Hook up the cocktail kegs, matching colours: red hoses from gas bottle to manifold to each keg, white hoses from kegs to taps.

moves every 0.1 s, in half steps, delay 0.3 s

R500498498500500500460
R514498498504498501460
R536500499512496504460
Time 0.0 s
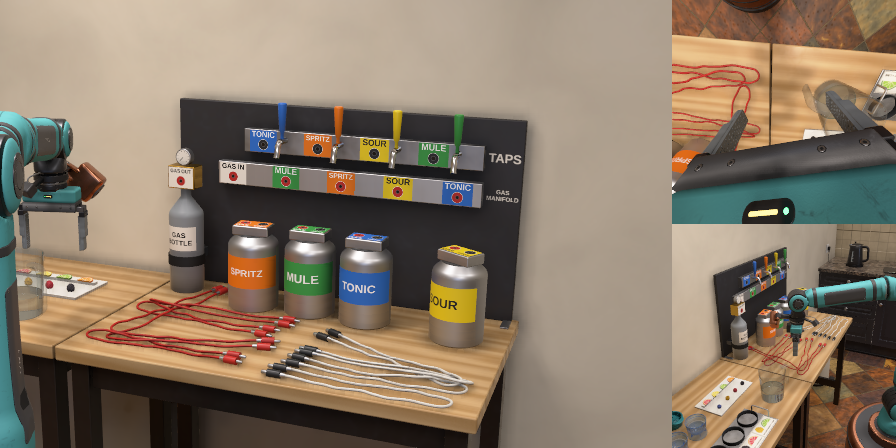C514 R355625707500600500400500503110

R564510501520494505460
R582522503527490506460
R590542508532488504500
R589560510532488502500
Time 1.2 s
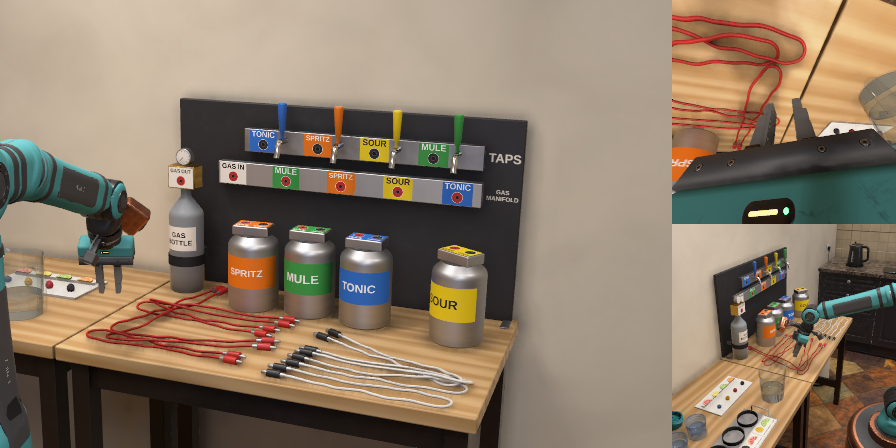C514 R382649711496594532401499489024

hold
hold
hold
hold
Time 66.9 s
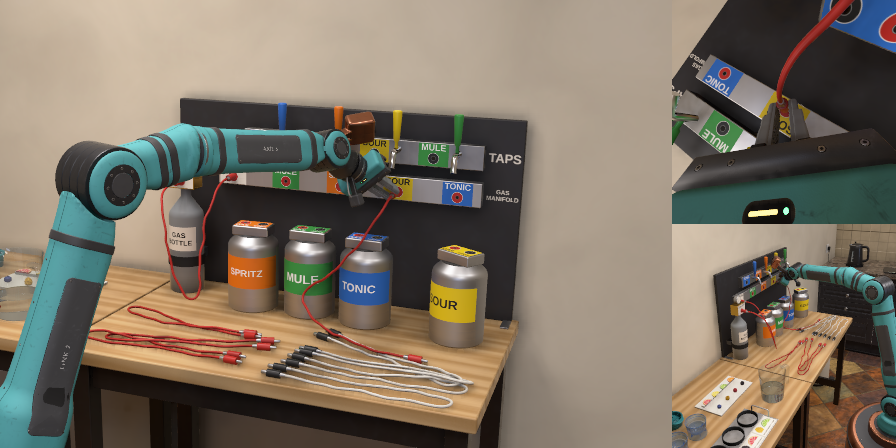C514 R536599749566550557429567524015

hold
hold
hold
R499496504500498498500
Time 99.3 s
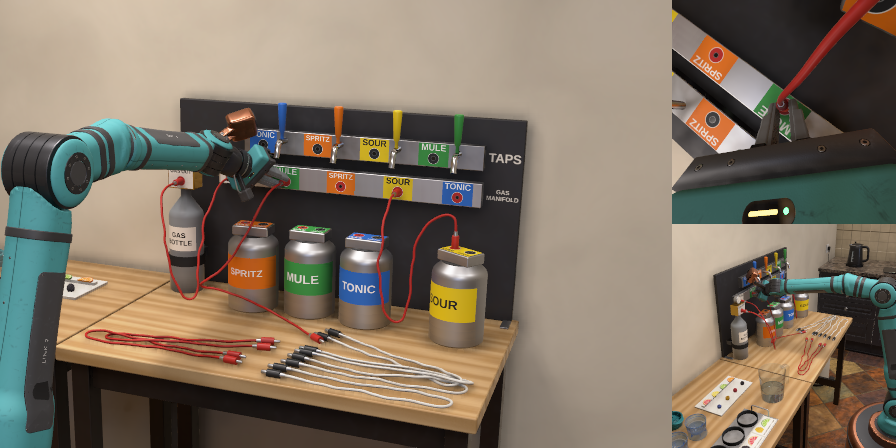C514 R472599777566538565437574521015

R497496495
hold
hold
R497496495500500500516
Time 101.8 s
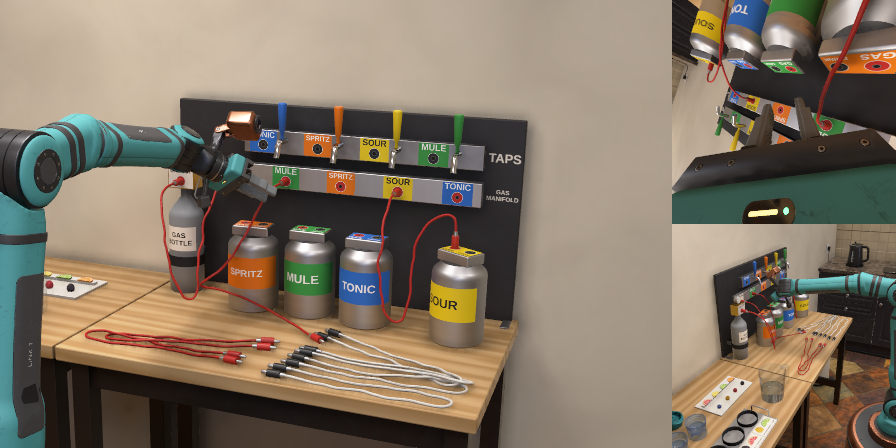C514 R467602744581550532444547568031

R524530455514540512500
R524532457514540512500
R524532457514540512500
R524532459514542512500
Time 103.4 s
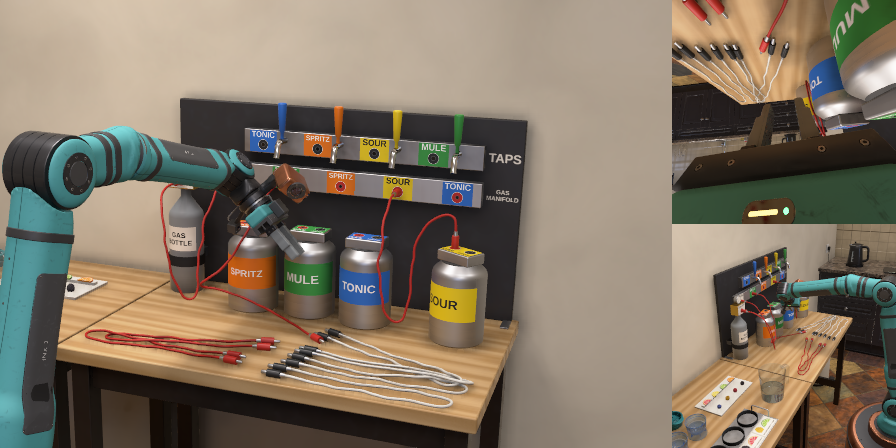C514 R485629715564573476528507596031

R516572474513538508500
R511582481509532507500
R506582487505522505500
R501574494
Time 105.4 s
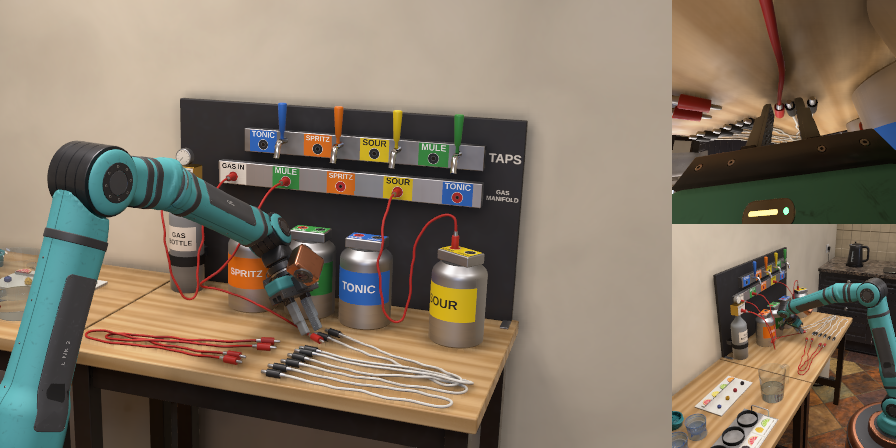C514 R492669708544581462565500576031

R481498477
R484496482
R488496486
R496498497
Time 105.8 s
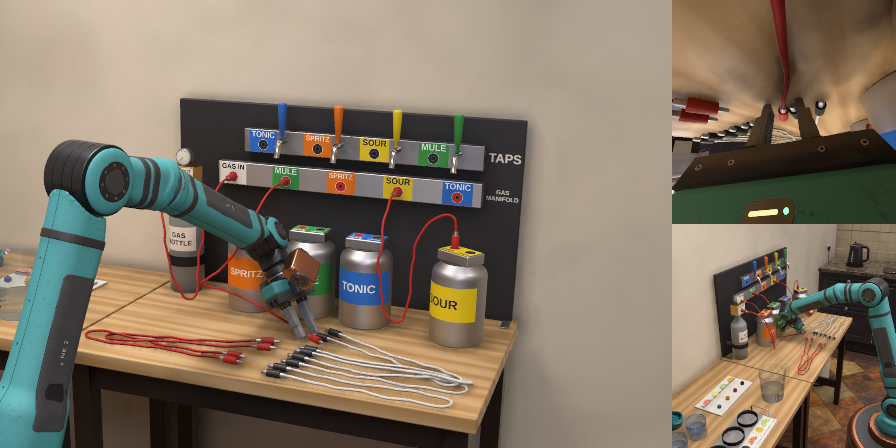C514 R490670705544581462565500576031

R503500505
hold
R502498502
hold
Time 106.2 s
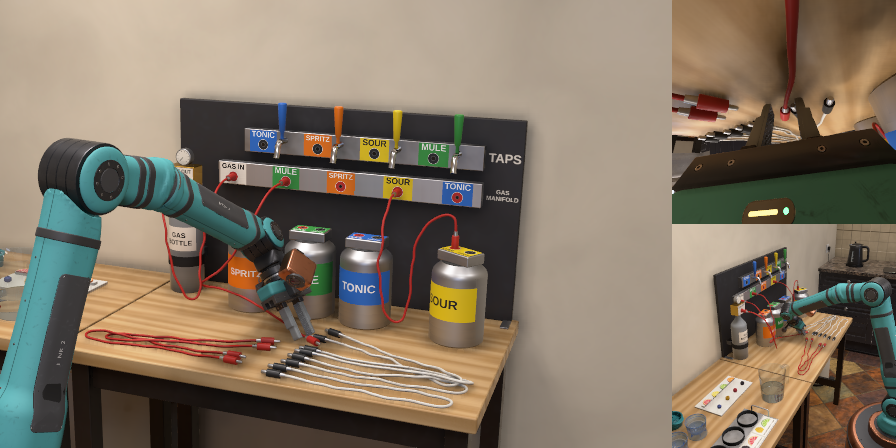C514 R489670704545581462565500576031

hold
hold
hold
R495496503
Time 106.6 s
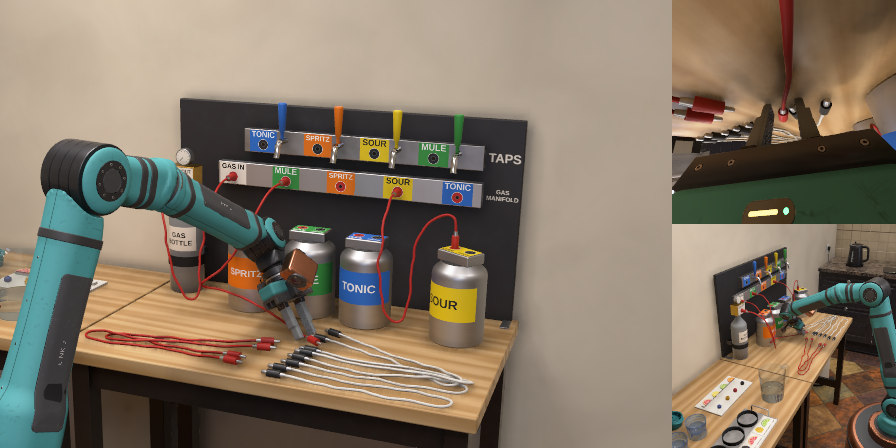C514 R489670705544581462565500576031

R491496509
R487498508
R486498500
R481496489
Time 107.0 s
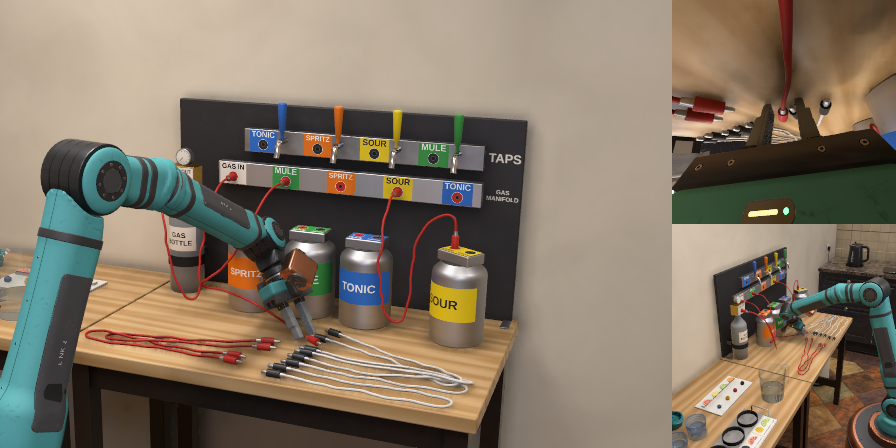C514 R489670705544581462565500576031

R476496481
R473496476
R475498476
R482496481
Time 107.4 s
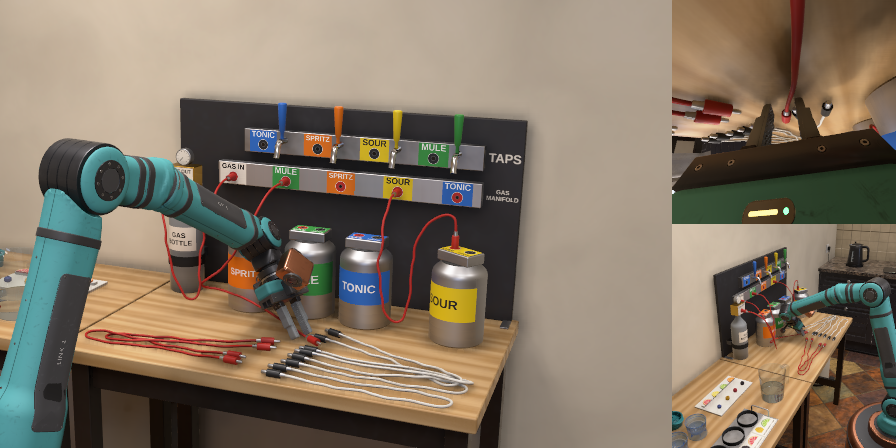C514 R487670705544581462565500576031

R491498489
R505498495
R513498496
R510496497
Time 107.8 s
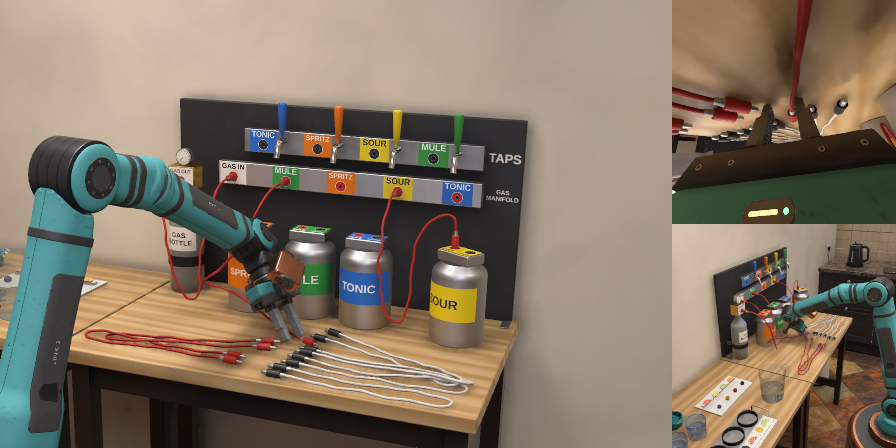C514 R483670701545581462565500576031

R504496499
hold
hold
R507498493502502500500
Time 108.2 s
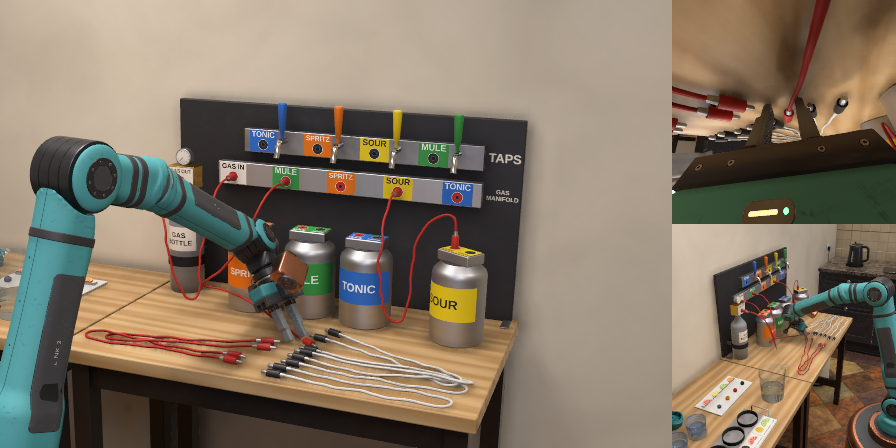C514 R485670701544581462565500576031

R516498488
R525498479
R526498475
R524498475500502500500
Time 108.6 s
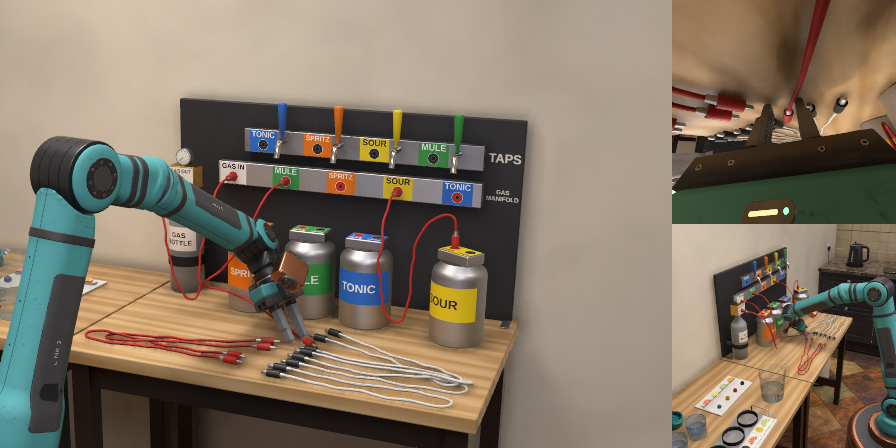C514 R485670701544581462565500576031

R517496480
R510496489
hold
hold
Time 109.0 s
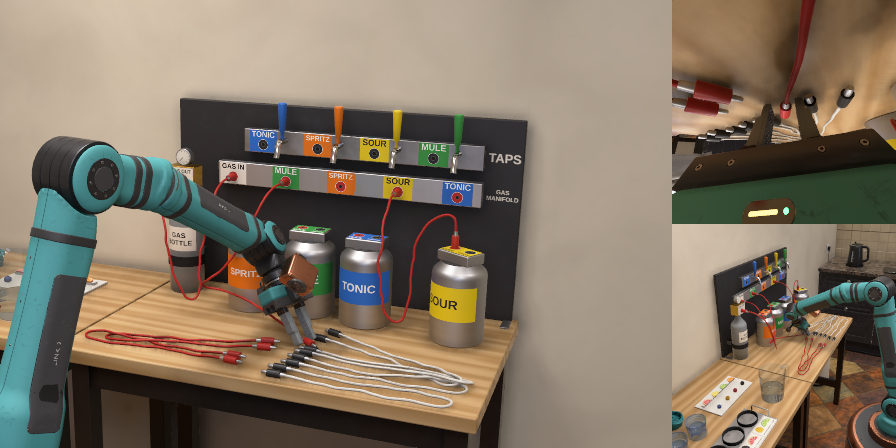C514 R490670697543582462566500575031

hold
R498498498500500500470
hold
hold
hold
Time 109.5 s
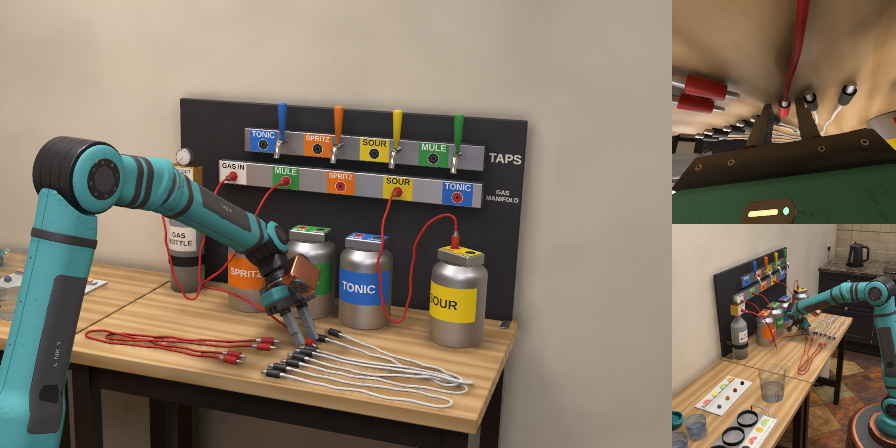C514 R491670696543582462566500575031

hold
hold
hold
hold
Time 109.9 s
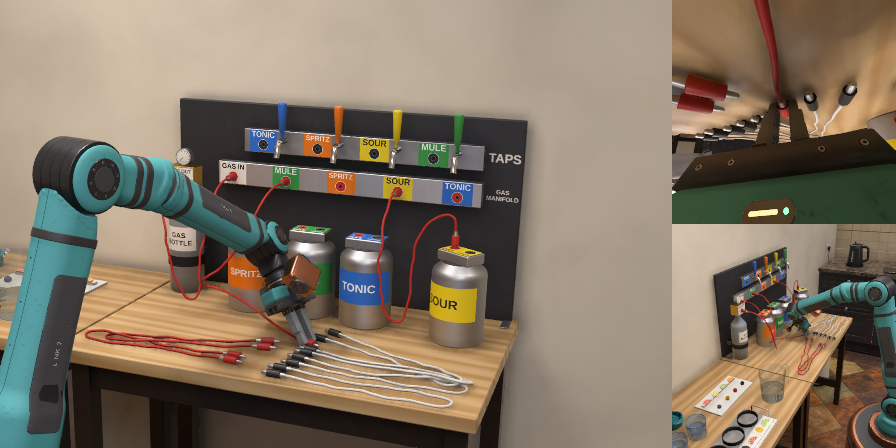C514 R491670696543582462566500575014

R498472498
R498444502502500502500
R496416514511502508500
R494408525520504515500
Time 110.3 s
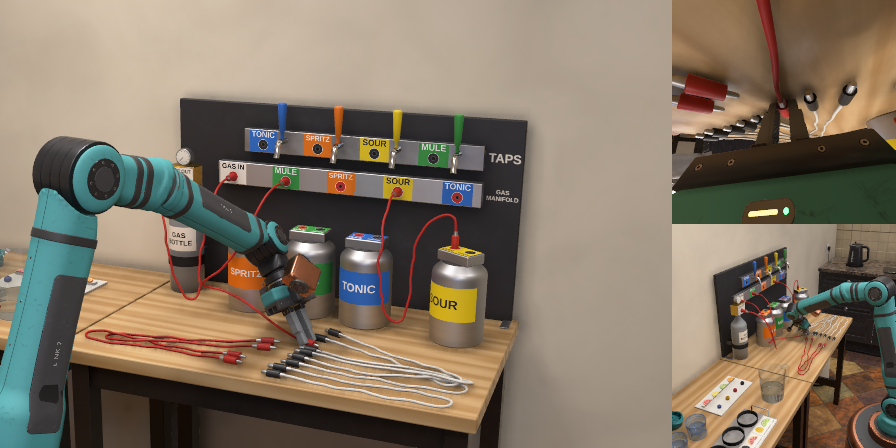C514 R491670696543582462566500575014

R493406539527506522500
R491412547531508524500
R491418553535508527500
R491424553535508527500
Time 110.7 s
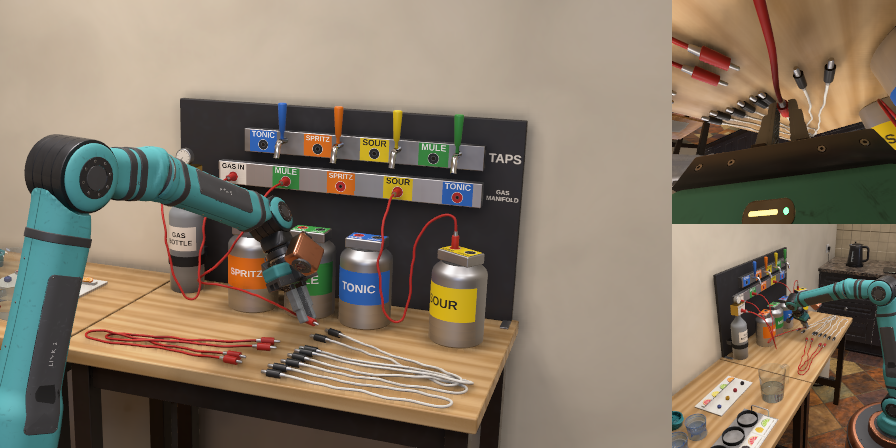C514 R490657699538587468567498574014

R491428551535508527500
R491430553535508527500
R491432553537508527500
R490432555537506527500
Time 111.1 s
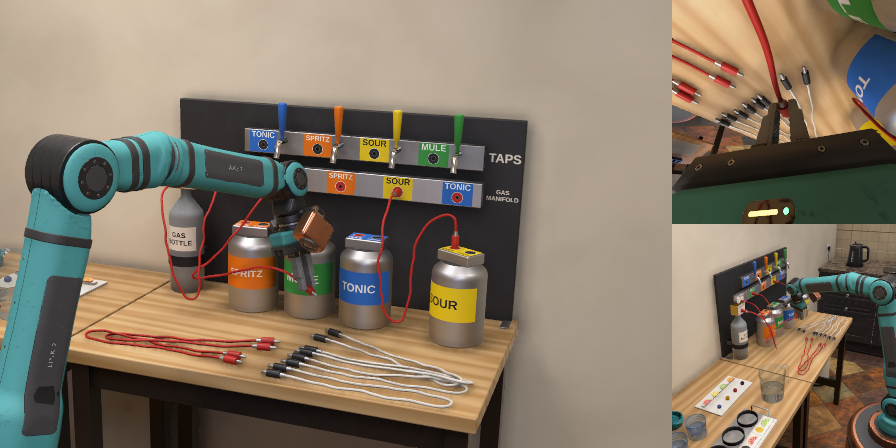C514 R489642708521597485572495570014

R490434555537506527500
R490436555535506527500
R492436555535506527500
R490436555535506527500
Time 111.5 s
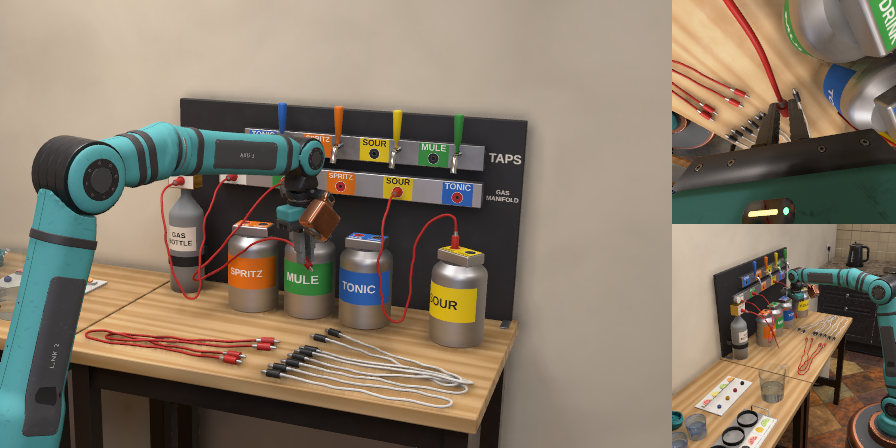C514 R488630719505600506576492565014

R493438553536506529500
R493440553536506529500
R493444553534506529500
R492444555534506529500
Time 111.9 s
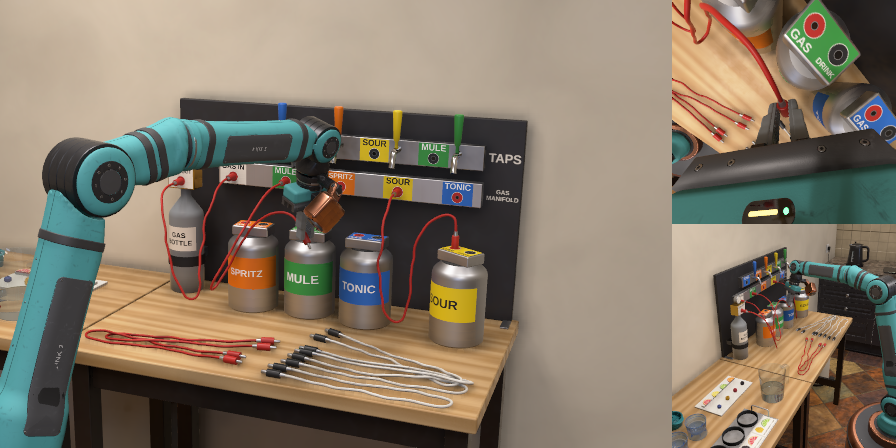C514 R487619729489595528580492560014

R492448555534506529500
R492450555534504529500
R495460554534504529500
R495470552534504529500
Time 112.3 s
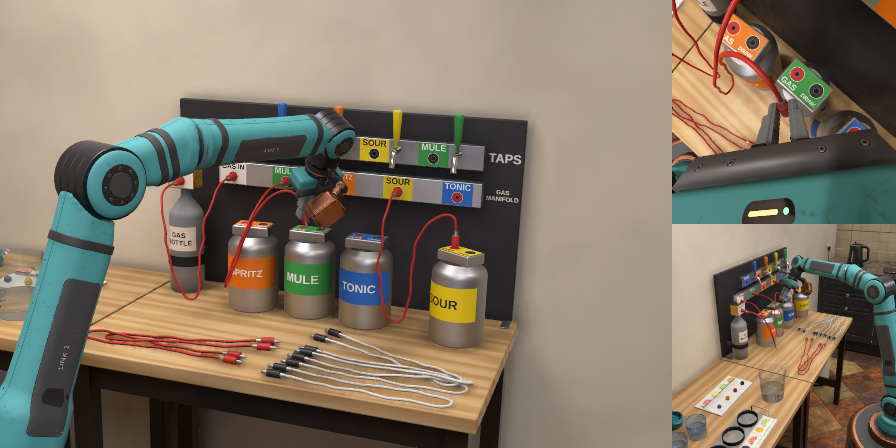C514 R486609739474584548583494555014

R495494548531504526500
R494518542525504522500
R494542527
R497546510
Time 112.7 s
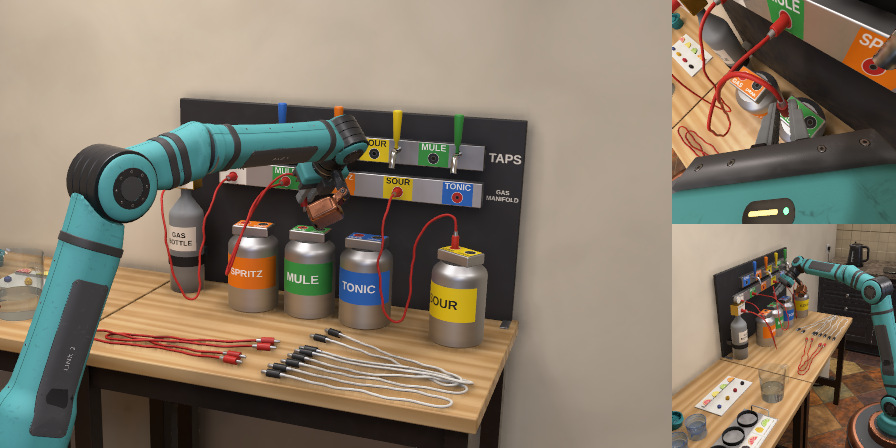C514 R485603749462566564585498552014

R496532497
R497514495500500500500
hold
hold
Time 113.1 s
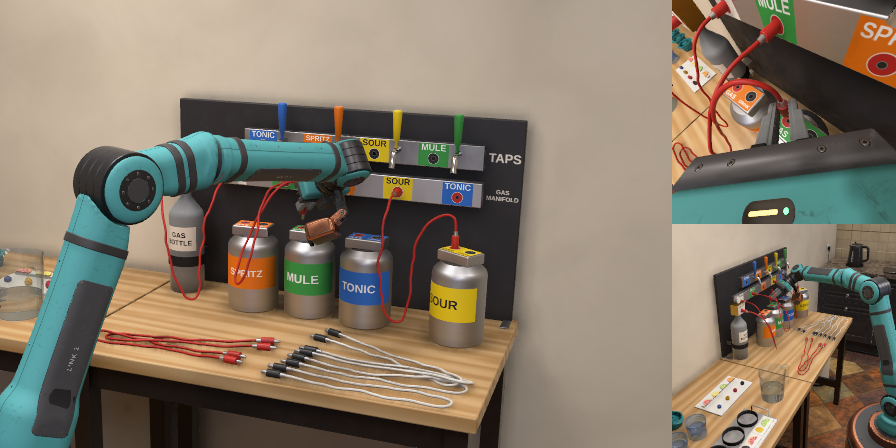C514 R485610754458557570586500551014

hold
hold
hold
hold
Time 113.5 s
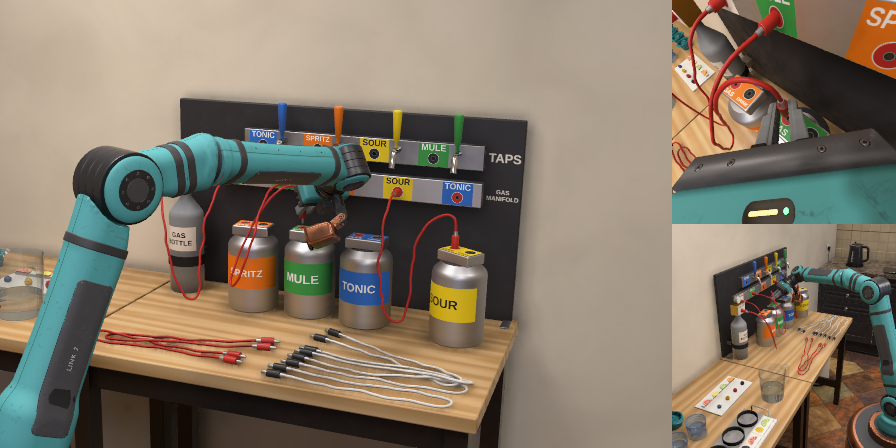C514 R484612754458558570586500551014

hold
hold
hold
hold
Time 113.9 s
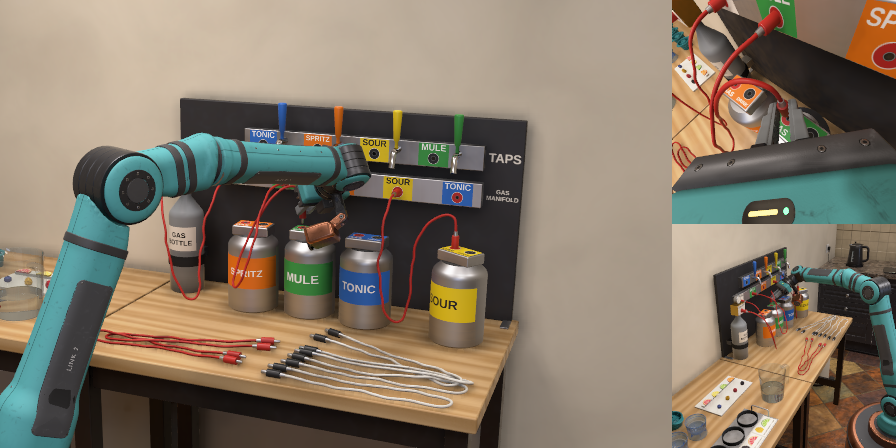C514 R484612754458558570586500551014

hold
hold
hold
hold
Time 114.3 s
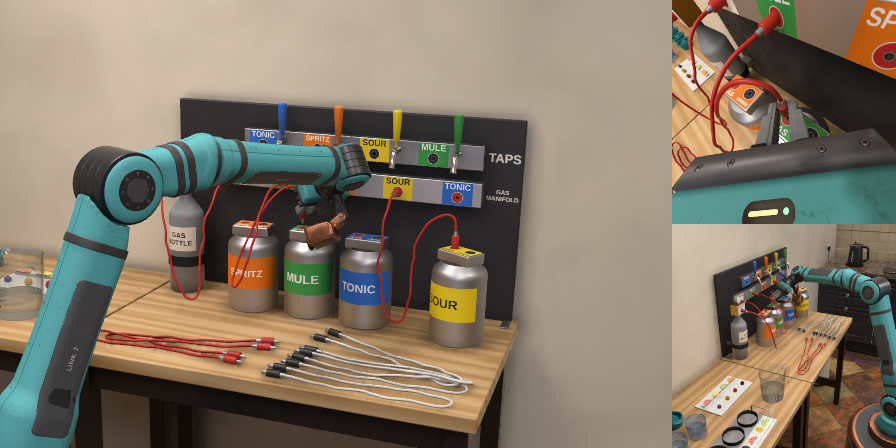C514 R484612754458558570586500551014

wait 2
R500500498500500498500
R501502496
R499506496
R499506496500500498500
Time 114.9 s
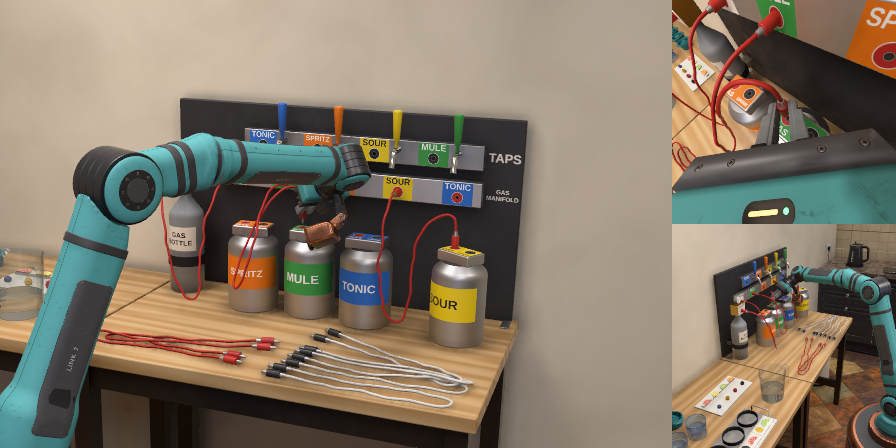C514 R484612754458558570586500551014

R498510498
R498512498
R498516500498500500500
R498518500
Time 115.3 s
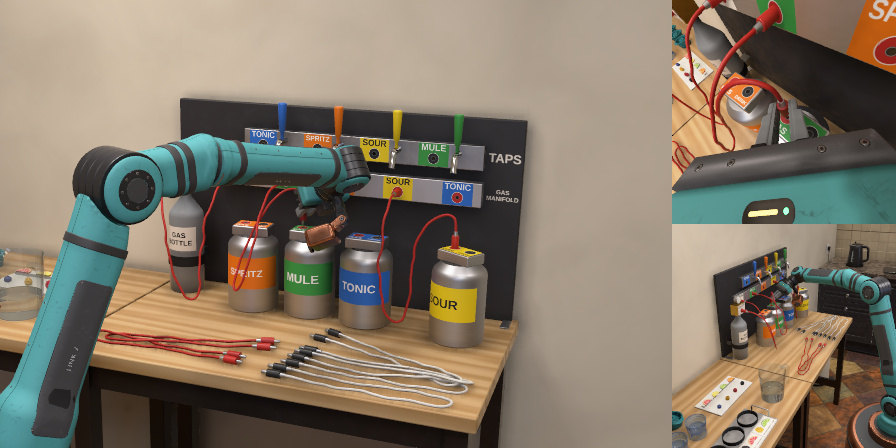C514 R485613754459558570586499551014

R498528502492500497500
R497538504490500497500
R497538504489500494500
R499538504490500497500
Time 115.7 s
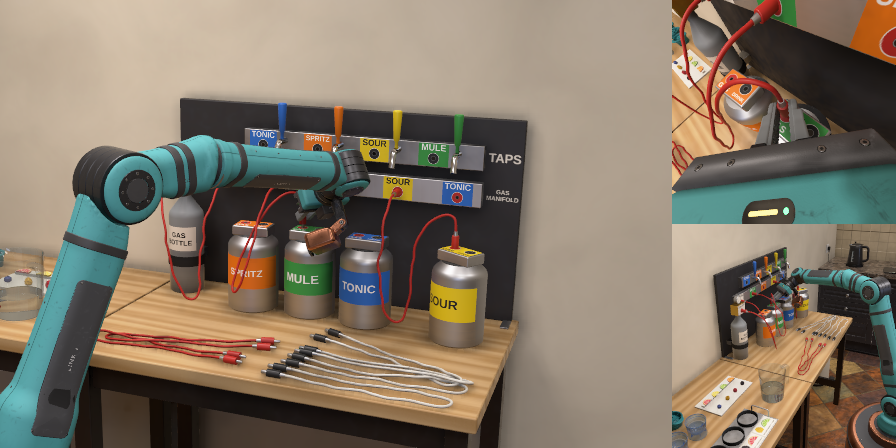C514 R485615754459558570586499551014

R499530504496500499500
R500530502498500502500
R499530504496500499500
R499528504490500497500
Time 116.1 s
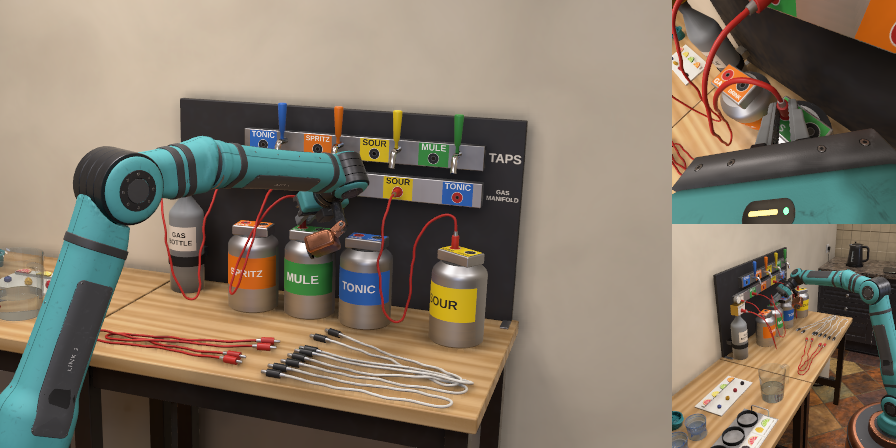C514 R484618754460561569586499551014

R500520502494500497500
R498508500500500498500
R498500500
R498494498502502498500
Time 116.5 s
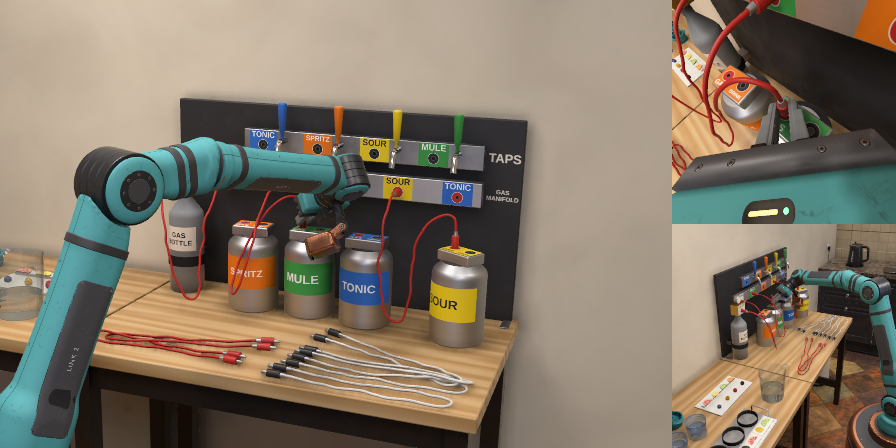C514 R485618754458559569586500552014

hold
hold
hold
R498494498502500500510
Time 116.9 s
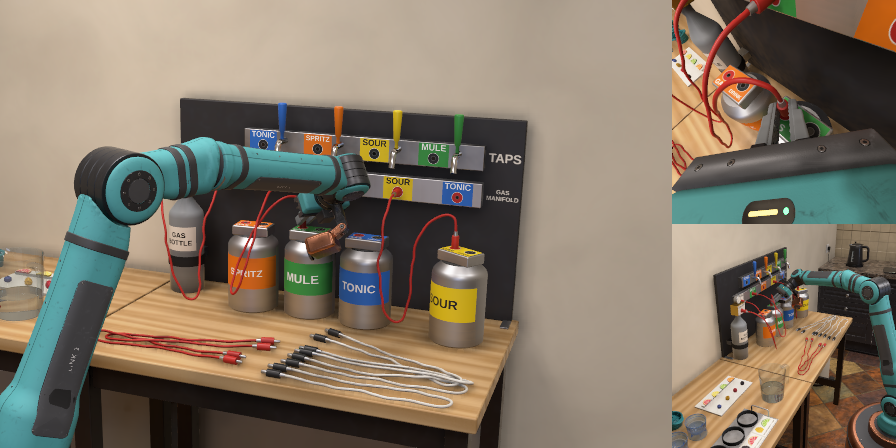C514 R485618754458559569586500552014

R498494498502500500507
hold
hold
R504488488
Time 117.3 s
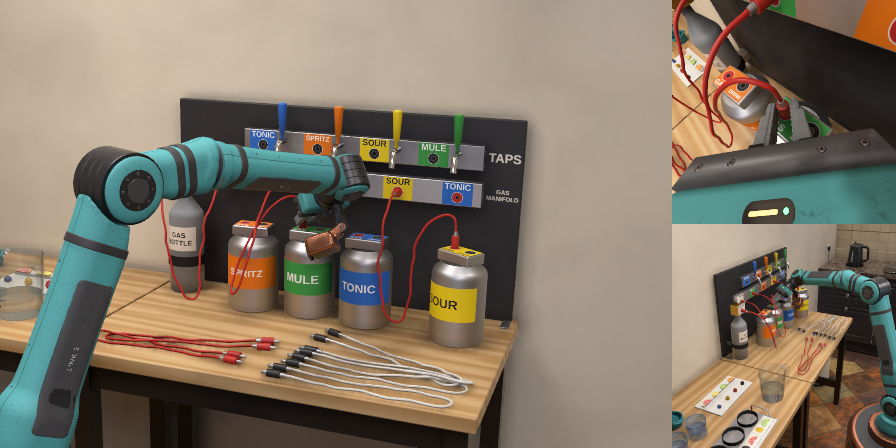C514 R485617754458558570586499551023

R514474472
R523458451500498498500
R525446433501496494500
R508452426500488488500
R479466430499480480500
